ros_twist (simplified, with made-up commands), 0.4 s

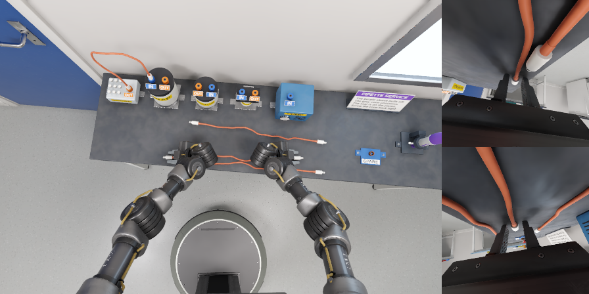R 513 -325 17, 3 -73 -69, 100 4 0, 30. L 524 177 16, 7 70 -71, -100 10 0, 26. Base. Camera 364 -23 1186, 17 0 -99, -2 -100 0

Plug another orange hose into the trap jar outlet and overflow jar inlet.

right_twist: {linear: {x: 0.000, y: 0.000, z: 0.000}, angular: {x: 0.00, y: 0.00, z: 0.00}}
right_gripper: {position: 0.000}
left_twist: {linear: {x: 0.000, y: 0.000, z: 0.000}, angular: {x: 0.00, y: 0.00, z: 0.00}}
left_gripper: {position: 0.000}
cmd_vel: {linear: {x: 0.000, y: 0.000}, angular: {z: 0.000}}
